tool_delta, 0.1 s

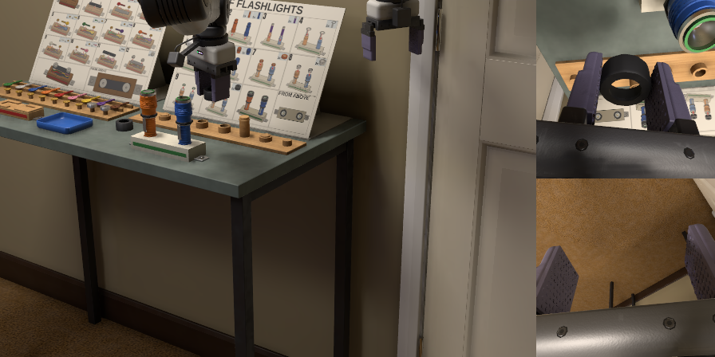R 249 403 1776, 3 100 1, 94 -3 35, 94. L -117 467 1716, 0 99 10, -66 -7 75, 39. Base. Camera 609, 0 36 93, 100 1 0

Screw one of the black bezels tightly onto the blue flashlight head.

R500500500 L522526487497497458462 B500500500
